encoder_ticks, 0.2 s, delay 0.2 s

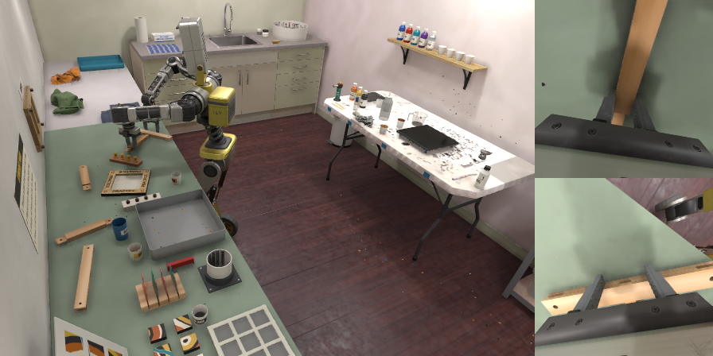R joints 99 21 -122 102 -87 60 -5, 406 -74 16, 0 0 -100, -99 13 0, 70. L joints 92 33 -113 100 88 -69 -29, 431 130 16, 0 0 -100, -99 11 0, 29. Torso joints 436. Base. Camera -621 1812 1097, 12 -82 -56, -98 -19 6
3180,2289,658,3207,1062,2734,1988,70,3094,2423,768,3189,3044,1266,1722,29,436,0,0,2048

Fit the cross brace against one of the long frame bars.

3178,2286,665,3206,1062,2722,1988,70,3090,2411,775,3189,3048,1276,1728,0,436,0,0,2048
